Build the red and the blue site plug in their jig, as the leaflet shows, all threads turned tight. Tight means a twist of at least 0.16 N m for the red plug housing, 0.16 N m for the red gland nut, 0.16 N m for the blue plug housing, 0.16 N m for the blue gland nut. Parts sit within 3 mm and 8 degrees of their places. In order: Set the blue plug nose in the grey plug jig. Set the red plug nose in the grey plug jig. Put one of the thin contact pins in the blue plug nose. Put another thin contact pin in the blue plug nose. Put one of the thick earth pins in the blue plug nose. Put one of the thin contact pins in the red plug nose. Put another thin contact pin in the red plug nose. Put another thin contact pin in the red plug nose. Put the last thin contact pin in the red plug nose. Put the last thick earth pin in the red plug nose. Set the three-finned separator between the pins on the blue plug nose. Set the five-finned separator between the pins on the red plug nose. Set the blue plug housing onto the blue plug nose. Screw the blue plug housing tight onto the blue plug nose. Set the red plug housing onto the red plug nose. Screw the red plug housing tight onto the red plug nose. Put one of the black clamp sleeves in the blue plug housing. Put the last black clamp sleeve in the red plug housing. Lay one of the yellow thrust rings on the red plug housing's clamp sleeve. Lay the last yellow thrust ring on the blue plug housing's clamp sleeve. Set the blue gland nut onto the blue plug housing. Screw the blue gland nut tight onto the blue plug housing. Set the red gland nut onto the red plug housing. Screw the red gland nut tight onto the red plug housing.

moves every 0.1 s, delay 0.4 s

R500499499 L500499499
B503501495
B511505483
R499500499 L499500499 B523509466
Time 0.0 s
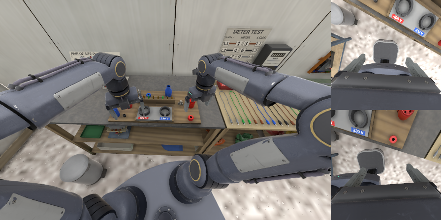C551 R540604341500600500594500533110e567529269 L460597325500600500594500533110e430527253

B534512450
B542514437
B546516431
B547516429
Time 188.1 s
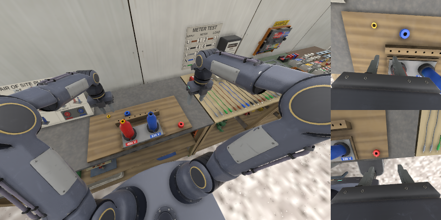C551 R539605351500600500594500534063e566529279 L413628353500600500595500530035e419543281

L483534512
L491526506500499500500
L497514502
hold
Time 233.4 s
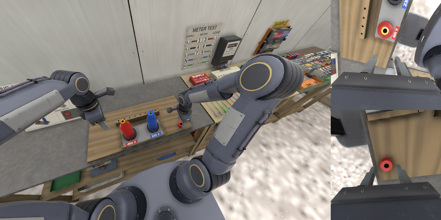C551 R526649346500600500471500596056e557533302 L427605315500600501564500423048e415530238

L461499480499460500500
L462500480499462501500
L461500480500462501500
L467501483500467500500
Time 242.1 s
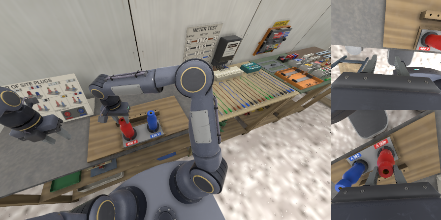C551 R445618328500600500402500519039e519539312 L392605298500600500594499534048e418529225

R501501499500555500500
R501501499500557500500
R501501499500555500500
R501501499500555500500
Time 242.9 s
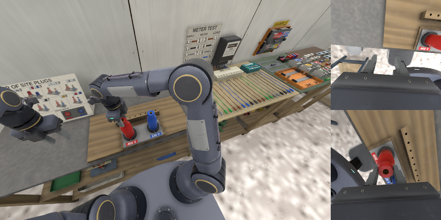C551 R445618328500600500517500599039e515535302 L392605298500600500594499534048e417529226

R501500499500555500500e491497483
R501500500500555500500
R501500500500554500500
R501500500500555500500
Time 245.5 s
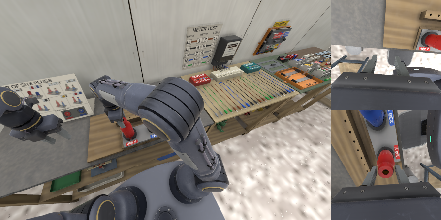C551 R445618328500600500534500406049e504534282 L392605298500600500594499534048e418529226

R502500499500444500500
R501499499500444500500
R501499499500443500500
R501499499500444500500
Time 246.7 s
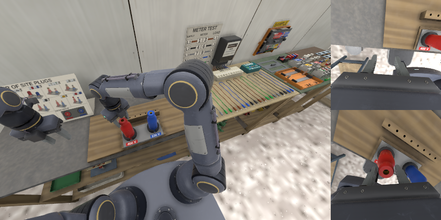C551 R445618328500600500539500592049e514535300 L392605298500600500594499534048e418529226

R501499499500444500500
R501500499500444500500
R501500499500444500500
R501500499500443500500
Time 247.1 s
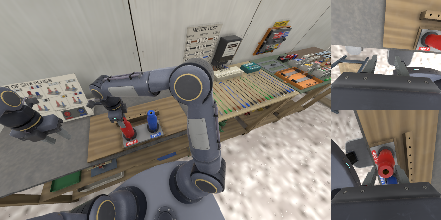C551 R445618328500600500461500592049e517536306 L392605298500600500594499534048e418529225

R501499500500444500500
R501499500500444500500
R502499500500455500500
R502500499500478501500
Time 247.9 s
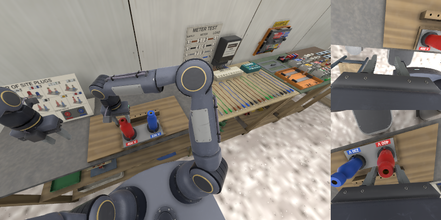C551 R445618328500600500403500477049e520541315 L392605298500600500594499534048e418529225

R501499499500500500460
hold
R501499500500500500460
hold
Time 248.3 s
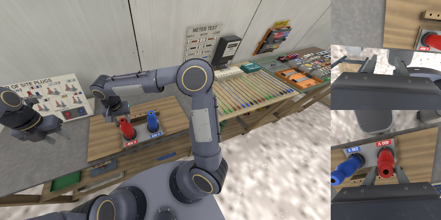C551 R445618328500600500403500477049e520541315 L392605298500600500594499534048e418529225

R501500499500504500500
R501501499500512500500
R501501499500525500500
R501501500500541500500
R501501500500551500500
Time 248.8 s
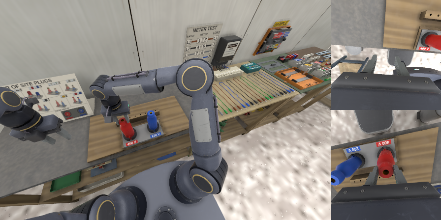C551 R445618328500600500403500477040e520541315 L392605298500600500594499534048e418529225

R501501499500554500500
R501501499500554500500
R501501499500554500500
R501501499500556500500
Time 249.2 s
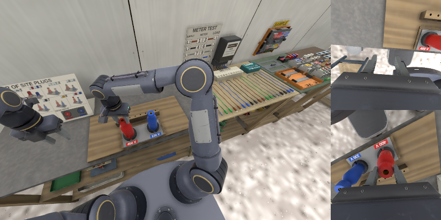C551 R445618328500600500402500520040e519539312 L392605298500600500594499534048e417529226

R502501499500556500500
R502501499500556500500
R502501499500555500500
R501500499500555500500
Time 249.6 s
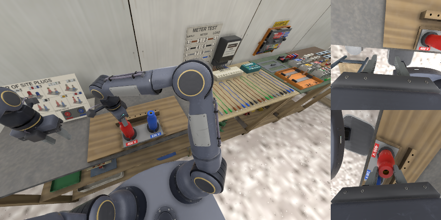C551 R445618328500600500443500582040e517537307 L392605298500600500594499534048e417529226

R501500499500556500500e492496484
R502500499500555500500
R502500499500554500500
R501500499500554500500
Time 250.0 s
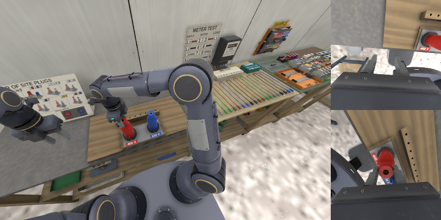C551 R445618328500600500517500599040e515535302 L392605298500600500594499534048e418529226

R501500499500556500500
R501500499500554500500
R501500499500555501500
R501500499500554500500
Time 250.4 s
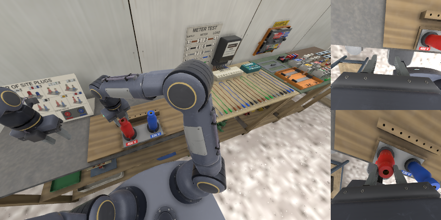C551 R445618328500600500582500558040e512534295 L392605298500600500594499534048e418529225

R501500499500555500500
R501500499500554500500
R501500499500555501500
R501500499500555500500
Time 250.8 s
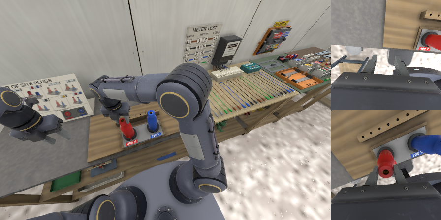C551 R445618328500600500599500483040e508533290 L392605298500600500594499534048e418529226

R501500499500554500500e488503482
R501500499500543500500
R501500499500522500500
hold
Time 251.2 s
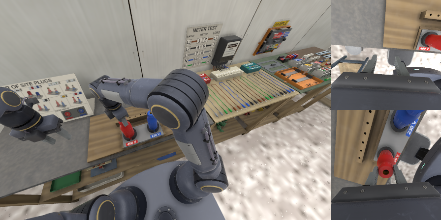C551 R445619328500600500559500419040e505533284 L392605298500600500594499534048e418529226

hold
R502500499500500500510
R502500499500500500509
hold
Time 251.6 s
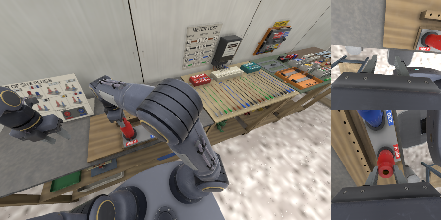C551 R445618328500600500514500401040e502534280 L392605298500600500594499534048e418529226

hold
R501499500
R501499500
R501499500500496500500
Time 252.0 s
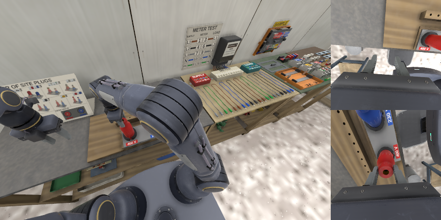C551 R445618328500600500514500401040e502534280 L392605298500600500594499534048e418529226

R501500499500478500500
R501499499500458501500
R502499500500446501500
R502499500500444500500
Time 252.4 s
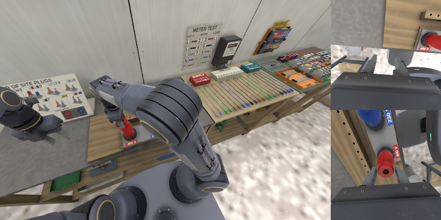C551 R445618328500600500514500401049e502534280 L392605298500600500594499534048e418529226

R502499499500444500500
R501499499500444500500
R501499499500444500500
R501499500500444500500
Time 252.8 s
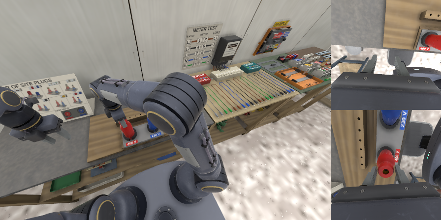C551 R445619328500600500574500433049e506533286 L392605298500600500594499534048e418529226

R501499500500443500500
R502500499500444500500
R502500499500444500500
R501500499500445500500
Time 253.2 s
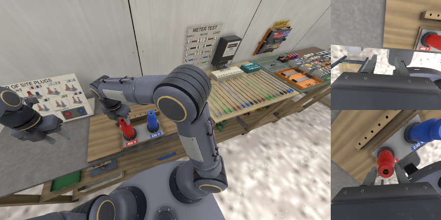C551 R445618328500600500600500497049e510533293 L392605298500600500594499534048e418529225

R501499500500444500500
R501499499500444500500
R501499499500444500500
R501499499500443500500
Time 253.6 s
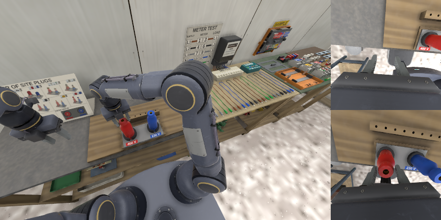C551 R445619328500600500572500570049e513534298 L392605298500600500594499534048e418529225

R502499500500443500500
R502500499500444500500
R501500499500444500500e504504511
R501499499500444500500
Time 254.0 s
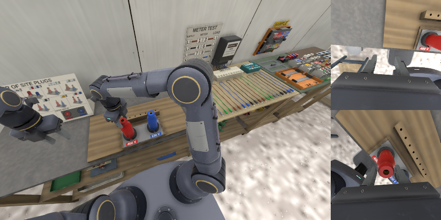C551 R445618328500600500500500600049e516536304 L392605298500600500594499534048e418529225

R501499499500444500500
R501500499500445500500
R501500499500443500500
R501499500500447500500
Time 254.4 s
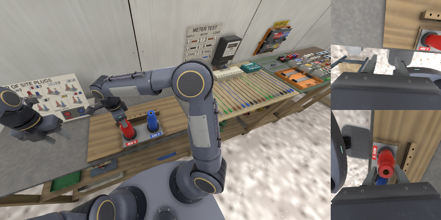C551 R445619328500600500428500569049e518538309 L392605298500600500594499534048e418529225

R502499500500465500500
hold
hold
R501499499500500500460
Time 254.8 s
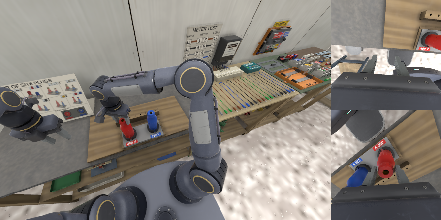C551 R445619328500600500400500497049e520540315 L392605298500600500594499534048e418529225

R501499499500500500460
R501500499500500500460
R501500499500500500460
R501500499500501500500
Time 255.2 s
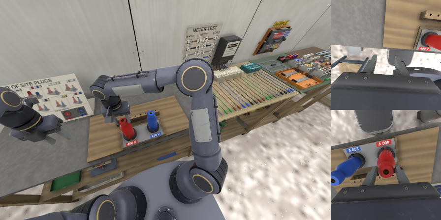C551 R445619328500600500403500477049e520541315 L392605298500600500594499534048e418529225

R501501499500508501500
R501501499500518501500
R501501499500533500500
R501501499500546500500
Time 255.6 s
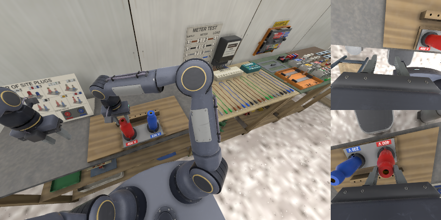C551 R445619328500600500403500477040e520541315 L392605298500600500594499534048e418529225

R501501499500553501500
R501501499500555501500
R501501499500555500500
R501501499500555500500
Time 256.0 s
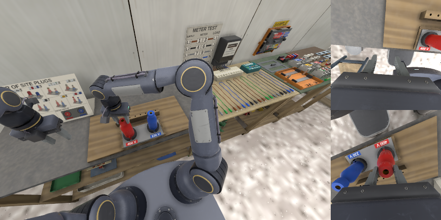C551 R445619328500600500400500510040e519539313 L392605298500600500594499534048e418529225

R501501499500555500500
R501501499500555500500
R501501499500556500500
R501501499500555500500
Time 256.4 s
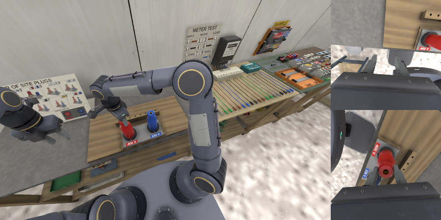C551 R445619328500600500436500577040e517537307 L392605298500600500594499534048e418529225

R501501499500556500500
R501501499500556500500
R501501499500556500500
R501501499500556500500e491497483
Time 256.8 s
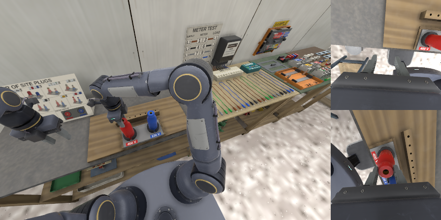C551 R445619328500600500507500600040e515535302 L392605298500600500594499534048e417529226

R501501499500556500500
R501501499500555500500
R501501499500554500500
R501500499500555500500
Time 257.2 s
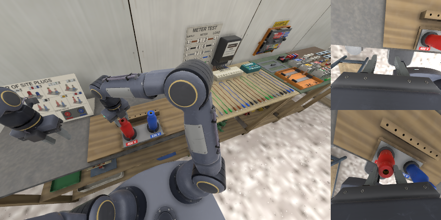C551 R445619328500600500576500566040e512534297 L392605298500600500594499534048e417529226

R501500499500555500500
R502500499500556500500
R502500499500555500500
R501500499500555500500
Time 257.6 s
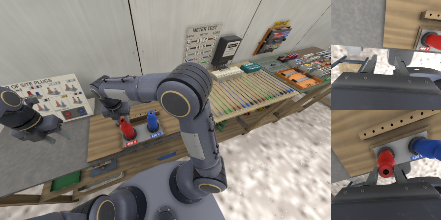C551 R445619328500600500600500494040e509533291 L392605298500600500594499534048e417529226

R501500499500554500500
R501500499500550500500
R501500499500532500500
R501500499500513500500
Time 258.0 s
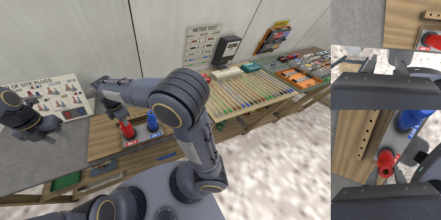C551 R445619328500600500566500425040e505533284 L392605298500600500594499534048e418529226

hold
hold
R501500499499500500510
R501500499499500500508
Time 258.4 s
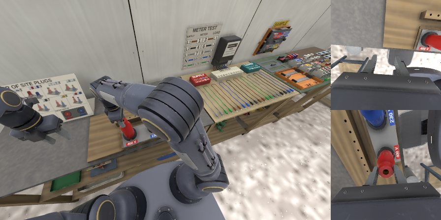C551 R445619328500600501515501401040e502534280 L392605298500600500594499534048e418529226

hold
hold
R502499500500497500500
R502499500500478500500
R502499500500457501500
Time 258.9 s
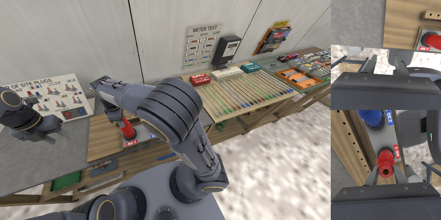C551 R445619328500600500514500401044e502534281 L392605298500600500594499534048e418529226

R501499499500446501500
R501499499500444500500
R501499499500443500500
R501499500500443500500
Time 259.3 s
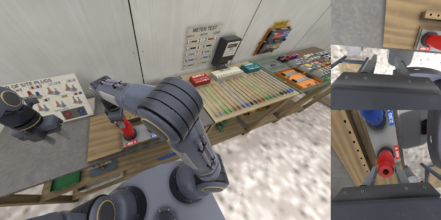C551 R445619328500600500533500406048e504534283 L392605298500600500594499534048e418529226

R502500500500445500500
R502500499500444500500
R502499499500444500500
R501499499500443500500e506502512
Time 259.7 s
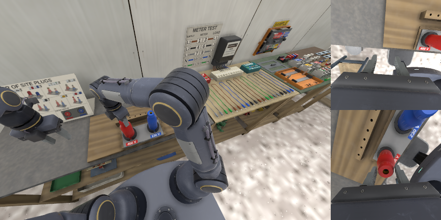C551 R445619328500600500591500458048e508533290 L392605298500600500594499534048e418529226

R501499500500444500500
R501500500500445500500
R501500499500443500500
R501499499500443500500
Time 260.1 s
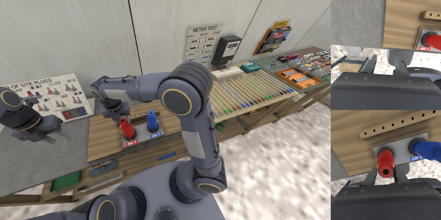C551 R445619328500600500593500537048e512534296 L392605298500600500594499534048e418529225

R501499499500443500500
R502499500500443500500
R502500499500443500500
R501500499500444500500
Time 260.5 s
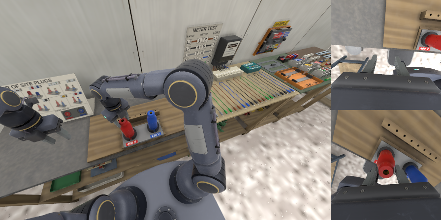C551 R445619328500600500539500592048e514535301 L392605298500600500594499534048e418529225

R501499499500443500500
R501499500500444500500
R501500500500445500500
R501500499500443500500
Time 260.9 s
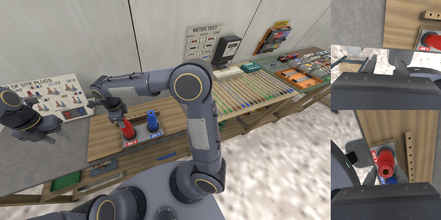C551 R445619328500600500461500592048e517537307 L392605298500600500594499534048e418529225

R501499499500444500500
R502499499500447500500
R502499500500466500500
R501500499500487500500
